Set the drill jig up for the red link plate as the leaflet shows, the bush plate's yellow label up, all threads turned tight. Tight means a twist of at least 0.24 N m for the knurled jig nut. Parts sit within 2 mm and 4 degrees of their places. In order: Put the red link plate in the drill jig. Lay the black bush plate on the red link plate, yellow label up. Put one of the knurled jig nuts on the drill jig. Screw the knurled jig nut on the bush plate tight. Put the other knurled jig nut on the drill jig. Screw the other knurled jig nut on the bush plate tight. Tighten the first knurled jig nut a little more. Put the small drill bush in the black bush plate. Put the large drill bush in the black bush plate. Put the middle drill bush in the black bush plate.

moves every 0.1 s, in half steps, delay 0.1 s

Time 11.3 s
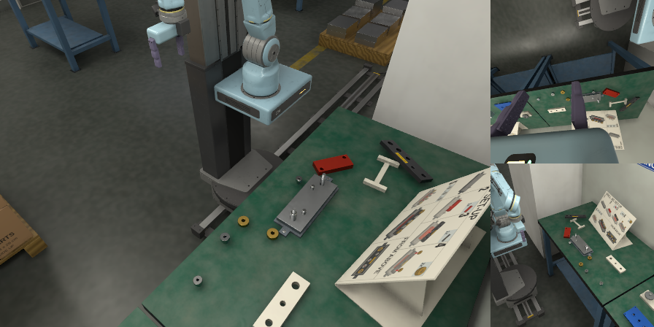C546 R456616467500600499564501577072e503556534

hold
B500496500
B500485500
B500470500
B500456500
B500448500
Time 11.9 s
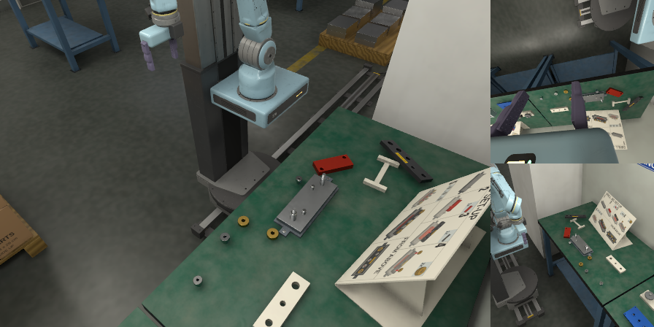C546 R450616461500600499564501577072e499556529

B500446500
B500447500
B501453500
B501464500
B499479500
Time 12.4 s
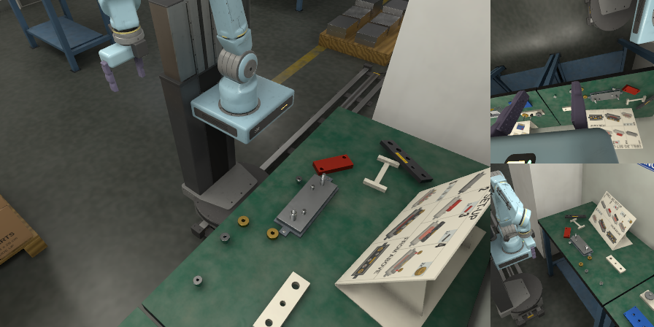C546 R432617438500600499564500577072e481556507

hold
hold
hold
hold
hold
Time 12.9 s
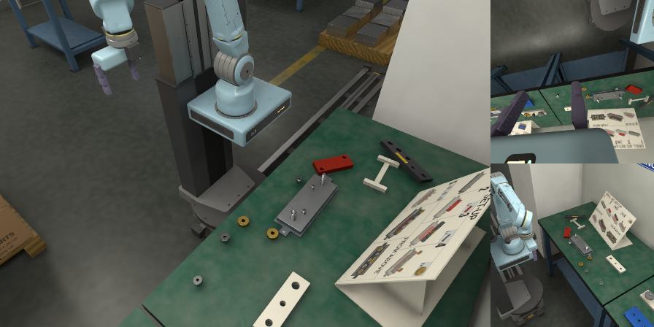C546 R430616437500600499564501577072e478556503

R504502499500500500492
R517510493500504500500
R536518487500510500500
R560532479500518500500
R577542474500524500500
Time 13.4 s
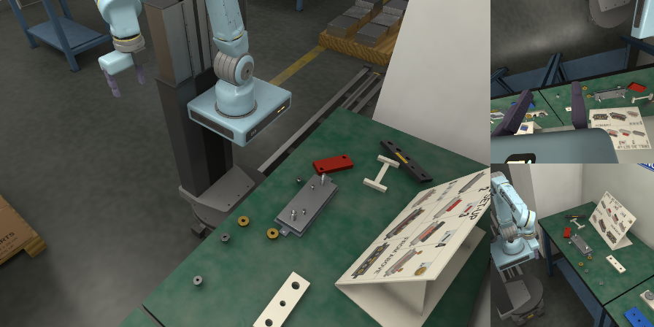C546 R438621434500600499570500571064e480556503

R588548474500530500500
R592550475499534502500
R593550478499538502500
R593550478500540500500
R592552480500544500500
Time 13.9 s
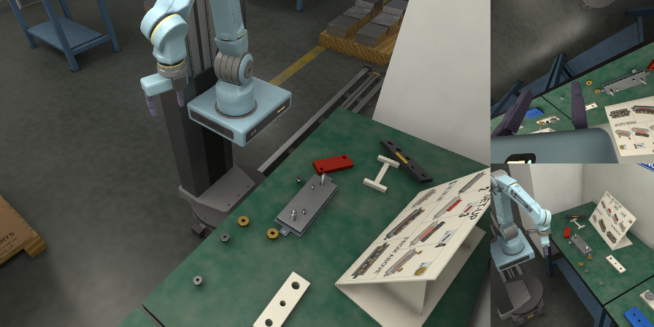C546 R461633428499600499588501548064e483556502

R591552481500546500500
R593552484498548499500
R595552485498550499500
R594552487500552500500
R593552488500552500500
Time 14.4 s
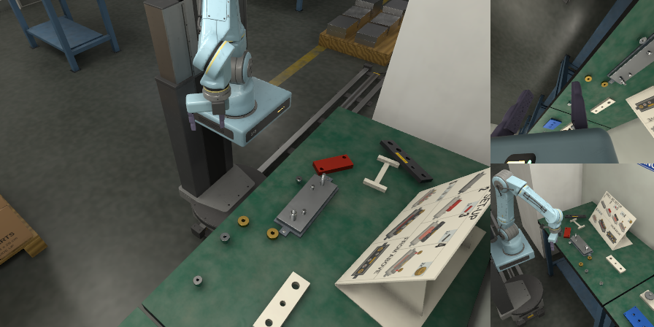C546 R489649423499600499600501500064e487557494

R592552492500552500500
R594552493500552500500
R593550495500552500500e524516456
R594550497498552499500e529518455
R596550500497550501500
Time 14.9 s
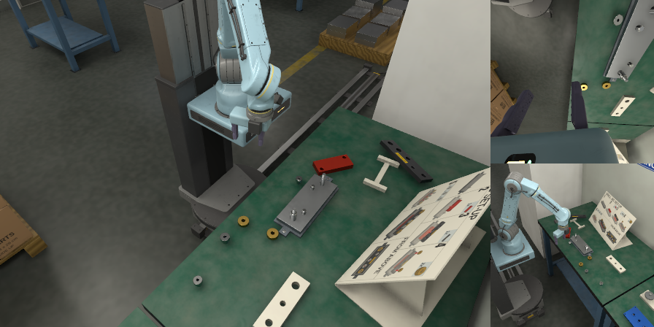C546 R515663421499600500588501452064e494562482

R596548500500548500500
R594546504500548500500
R594546505498548499500
R597548509498546499500
R595546512500542500500
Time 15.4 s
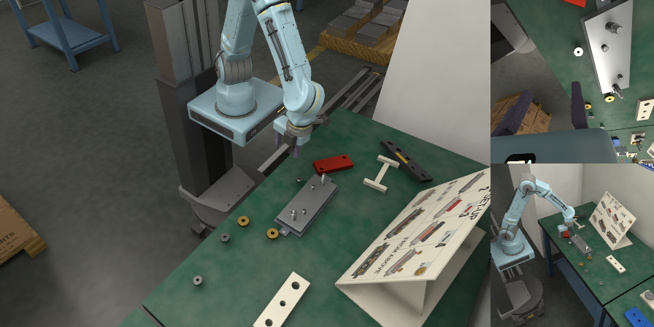C546 R542677423499600500558501419064e511568471

R595544514500538500500
R596546517498534499500
R593546520498532499500
R582540520500526500500
R564534516501518498500
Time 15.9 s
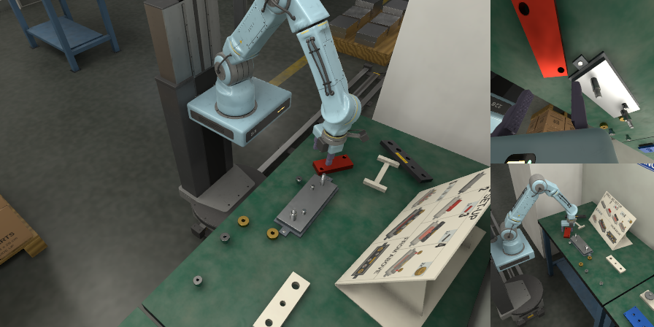C546 R565688427499600500532501405064e527576468

R543526511498512499500e530520494
R519514507e513510494
R506506502e503504497
R500502500501500498500e501502498
hold
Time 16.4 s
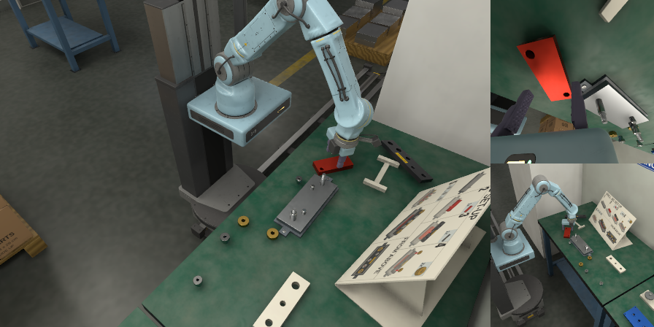C546 R573693430499600500524500403064e535580467

hold
hold
R500510506
R502524513
R502532513
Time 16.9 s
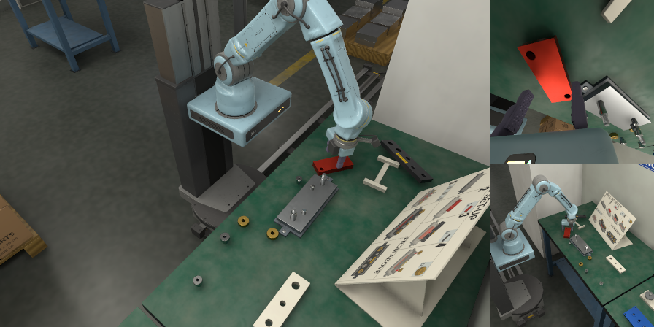C546 R573695431499600500524500403064e536581467

R500534506
R499530504
R498522506
R499510504
hold
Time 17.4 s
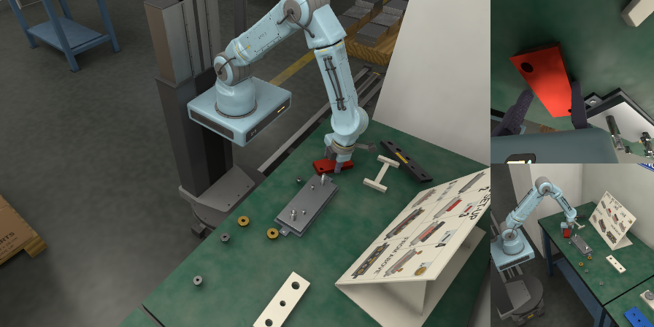C546 R573702432500600500524500403064e539584465

R500502500502500501460
R500500500502500501460
R500500500500500500460
R500500500500500500460
R500500500500500500490
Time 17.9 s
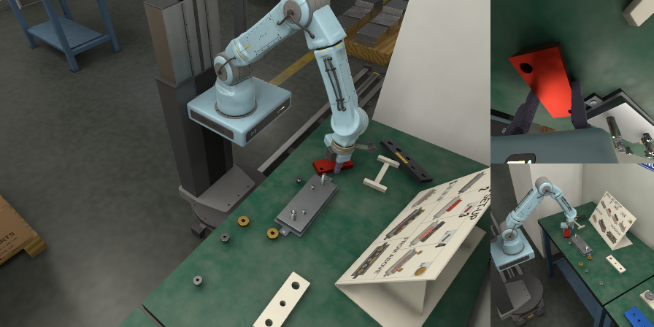C546 R573702432499600501524501403050e539585465

R500500500500500500490
R500500500500500500490
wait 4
R500480500
R499456497
R488438487500492500500
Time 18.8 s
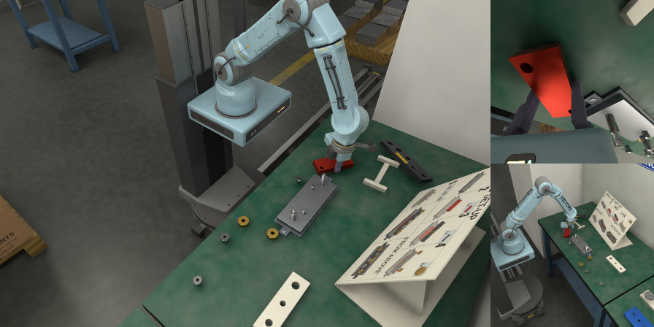C546 R573700432499600501524501403049e539584466

R472432471500480500500
R453434452500468500500
R439440438500460500500
R434450430502456501500e430488475
R430458427502454501500
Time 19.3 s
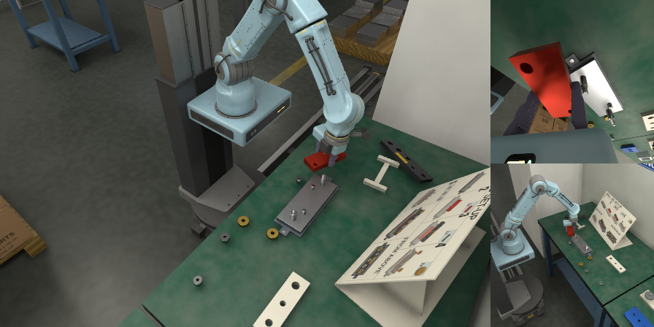C546 R559681419499600500553501415049e521575465

R429470426500458500500
R431482431500462500500
R447504447500472500500
R466520465500482500500
R484522484
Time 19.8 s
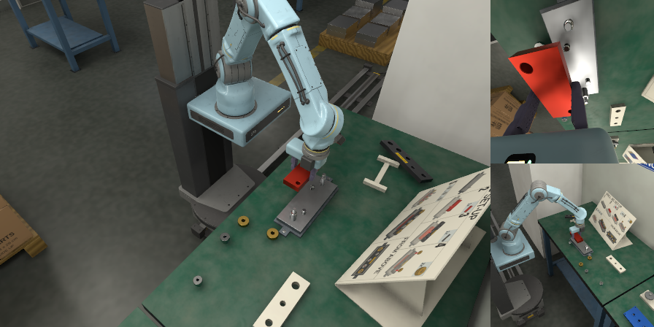C546 R544679402500600500577500436049e510578457

R496518494
R500512500
R499508502
hold
R502500501
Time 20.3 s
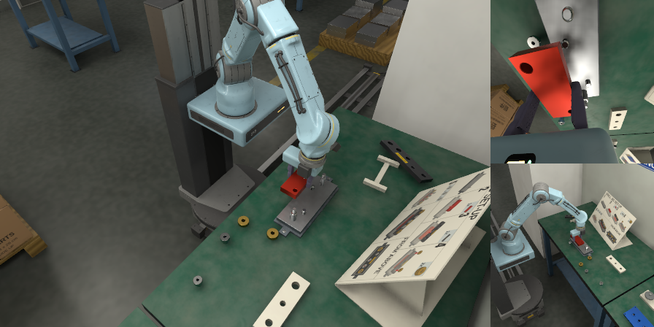C546 R543683402499600500577500436049e511579455

hold
hold
hold
R512508489
R524518479
R531534473
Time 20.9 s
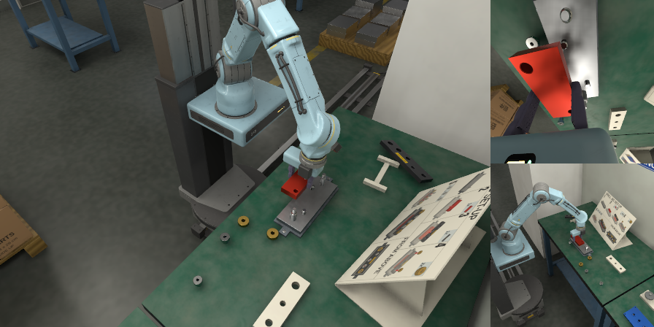C546 R545684400499600500577500436049e513582453

R531542473
R521542482
R508534494e507524479
R498526499e501516485
R500526500e502514488
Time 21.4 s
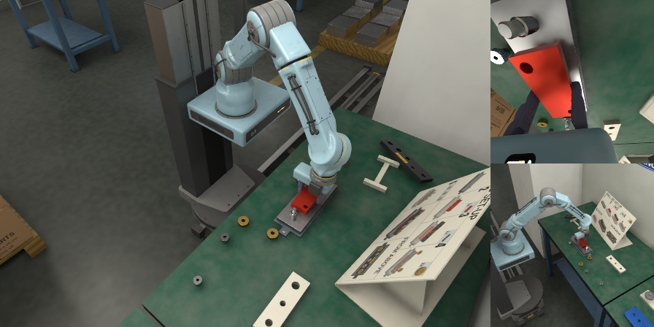C546 R550693396499600500577501436050e517589447

R502516501500500500500e502508494
hold
hold
R502504501500500500510
hold
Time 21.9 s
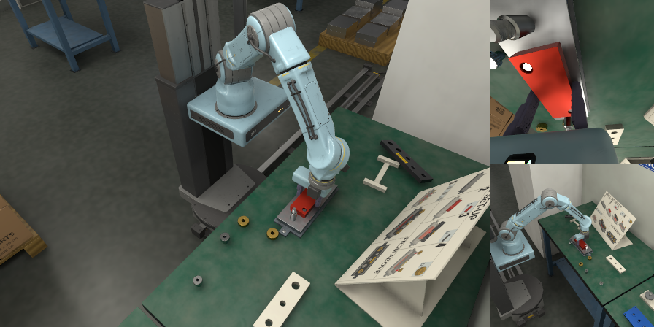C546 R550697396499600500577501436049e517591446

R500502500
hold
R501490498
R503476497
R510460501500498500500
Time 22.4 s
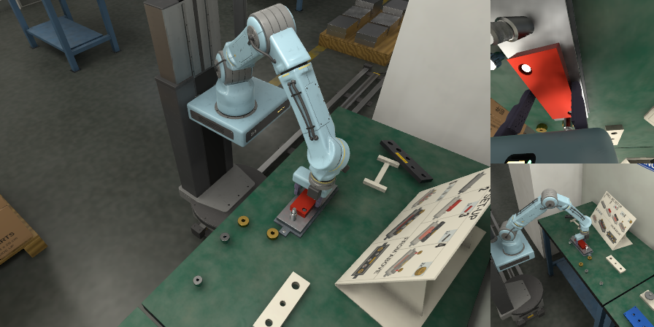C546 R550696395499600500577501436060e517590446

R522450510501494503500
R544452524503486503503
R570462537502480505500
R587476548504474506500
R595486550504470508500
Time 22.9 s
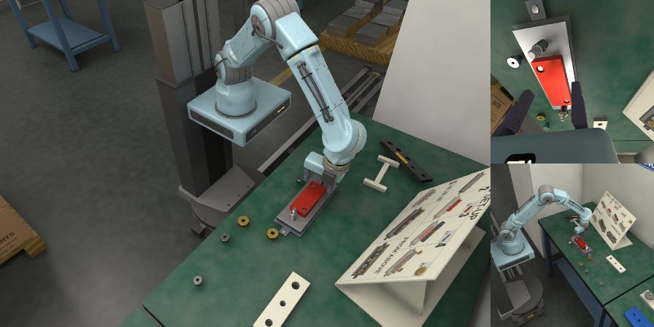C546 R562684402496600501584504446063e524586453

R593496550504468508500e553516512
R595500550504466508500e554522509
R595504550503464510500
R596506553503462510500
R594510552503462510500
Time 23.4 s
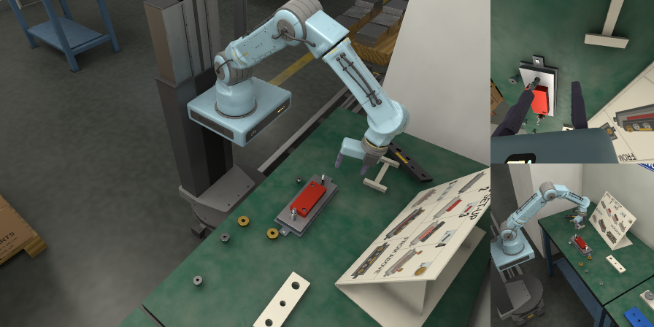C546 R589684416487599502596513476063e541592457

R593510550502462511500
R595512550500464511500
R595514550499464508500
R593516548499466508500
R593518548499468508500
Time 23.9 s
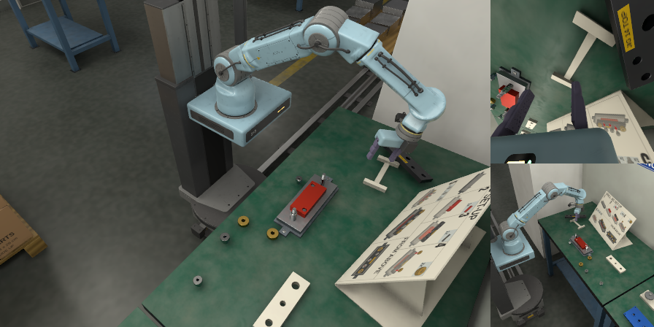C546 R612686429478598498597522508063e557602463

R593520548499472508500
R590520547498476506500
R575522539499480504500
R551520529499488504500
R531516515497494501500
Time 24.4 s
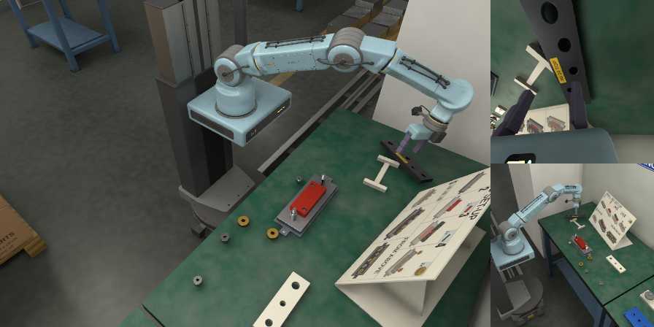C546 R637692442473596491590529532063e578625476

R514510507
hold
hold
R496512499501500498500
R494524500501500496500
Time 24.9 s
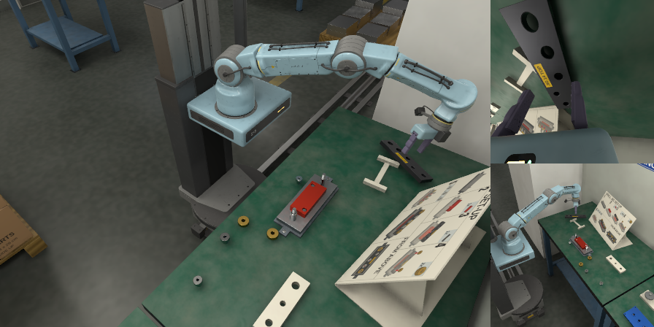C546 R640694444473596489590529534063e579627476

R492532499e490500481
R491532497501500498500e492504480
R489528494e496502488
R491518497
hold
